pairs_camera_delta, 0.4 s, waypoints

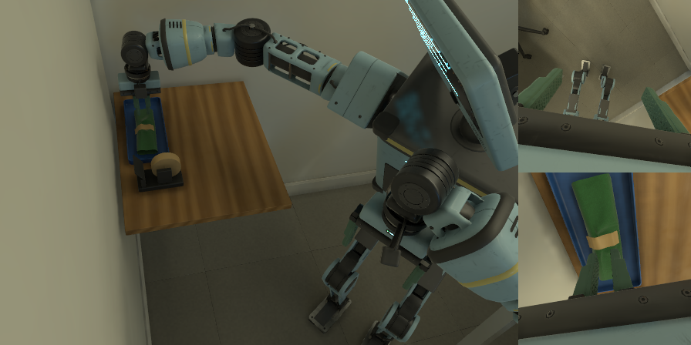R -346 -187 1284, -10 66 74, 96 -13 24, 18. L 203 149 737, -10 66 74, -76 -53 37, 110. Base. Camera 963, 10 -66 -74

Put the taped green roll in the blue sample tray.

R: position x=+25 y=-36 z=-32 rotation rx=-0.2 ry=-0.2 rz=+0.0 grip=+69 | L: position x=+0 y=+0 z=-1 rotation rx=+0.0 ry=+0.1 rz=-0.1 | base forward=-1 left=+0 turn_left=+0.0
